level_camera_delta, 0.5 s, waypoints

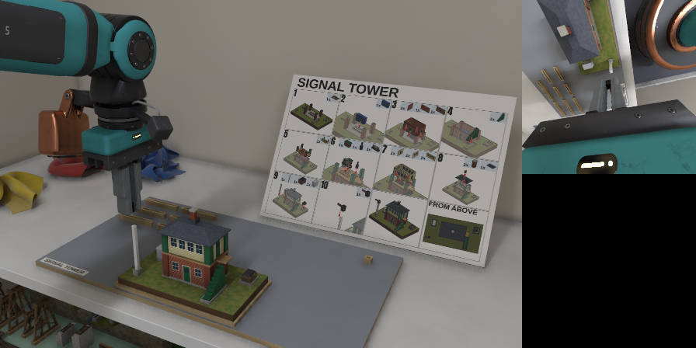R -188 311 673, 0 100 1, -47 1 -88, 9. Camera 450, 1 36 93, 100 -2 0

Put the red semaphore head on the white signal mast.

R500502492499496500491
